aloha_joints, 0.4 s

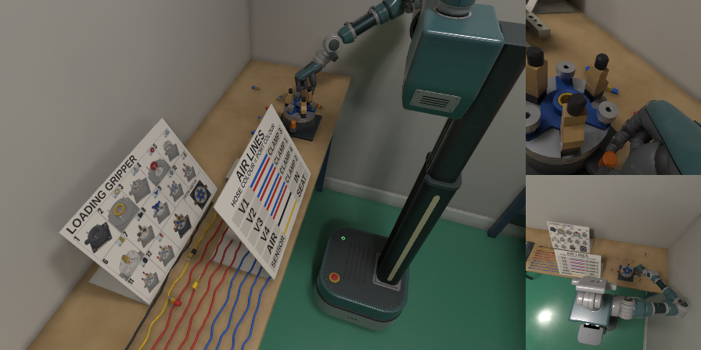R joints 35 79 -70 106 93 -24 -6, 423 -269 82, -13 26 -96, 91 41 -1, 5, tips 15 32 124, 16 59 125, 7 45 63, -10 42 56, -22 42 51. Torso joints 814. Base. Camera 189 899 884, 23 -64 -73, -94 -33 0
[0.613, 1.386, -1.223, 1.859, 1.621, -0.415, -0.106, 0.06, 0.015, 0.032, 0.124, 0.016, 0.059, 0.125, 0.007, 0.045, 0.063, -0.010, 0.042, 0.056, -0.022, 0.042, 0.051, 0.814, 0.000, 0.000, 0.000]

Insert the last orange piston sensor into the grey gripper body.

[0.601, 1.371, -1.228, 1.841, 1.625, -0.401, -0.122, 0.00, 0.016, 0.043, 0.120, 0.017, 0.048, 0.122, 0.007, 0.045, 0.062, -0.010, 0.043, 0.056, -0.021, 0.041, 0.051, 0.814, 0.000, 0.000, 0.000]
